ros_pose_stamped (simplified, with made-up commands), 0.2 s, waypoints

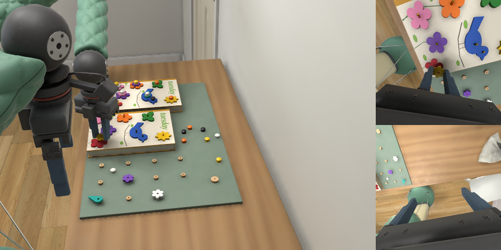R 494 -474 343, 0 0 -100, 0 -100 0, 110. L 526 -9 70, 0 0 -100, 84 -54 1, 26. Camera 595 -1037 775, 14 82 -56, 98 -18 -1
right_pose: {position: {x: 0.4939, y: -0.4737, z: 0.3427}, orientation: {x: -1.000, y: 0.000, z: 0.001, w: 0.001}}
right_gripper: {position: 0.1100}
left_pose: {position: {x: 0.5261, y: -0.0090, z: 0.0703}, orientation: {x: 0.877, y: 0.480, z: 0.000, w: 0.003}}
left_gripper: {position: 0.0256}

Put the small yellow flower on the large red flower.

right_pose: {position: {x: 0.4943, y: -0.4742, z: 0.3424}, orientation: {x: -1.000, y: 0.000, z: 0.001, w: 0.001}}
left_pose: {position: {x: 0.5166, y: -0.0058, z: 0.0699}, orientation: {x: 0.879, y: 0.476, z: 0.001, w: 0.002}}
left_gripper: {position: 0.0148}
